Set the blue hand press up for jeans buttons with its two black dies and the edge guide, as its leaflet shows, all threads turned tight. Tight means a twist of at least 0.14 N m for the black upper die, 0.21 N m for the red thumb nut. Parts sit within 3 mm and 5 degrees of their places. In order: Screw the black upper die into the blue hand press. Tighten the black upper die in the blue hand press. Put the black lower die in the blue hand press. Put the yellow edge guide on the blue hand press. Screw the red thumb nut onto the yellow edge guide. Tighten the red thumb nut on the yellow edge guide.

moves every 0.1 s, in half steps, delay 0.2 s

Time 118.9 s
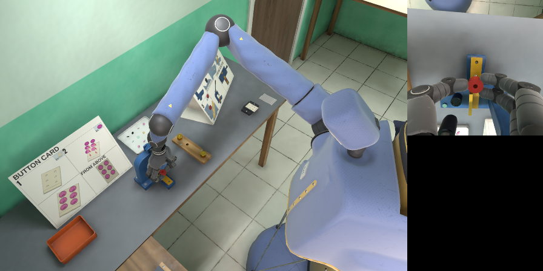C551 R446797434495600500433497425019t500477658i515518660m485518660e513663509

R501506498
R501508498
R503508499
R503508497
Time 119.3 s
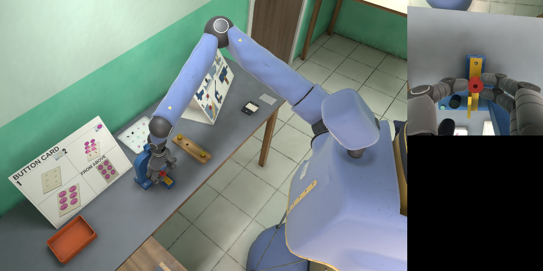C551 R446799434496600500433497426019t500477658i515518660m485518660e513665509

R501508498
R501506498i500494497
hold
Rt500507498i500493497m500495498
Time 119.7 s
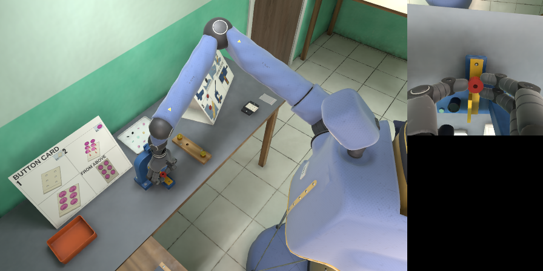C551 R446801434496600500433497426019t500477658i515518660m485518660e512666509

Rt500508498m500494498
Rt500508497i500492496
R501498498
hold
hold
hold
R501498498
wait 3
R501498496503498503500t500506498i500494497m500495498
R501500496505496504500t500502499i500497499m500498499
R501498496509490510500t500499500i500501500m500501500
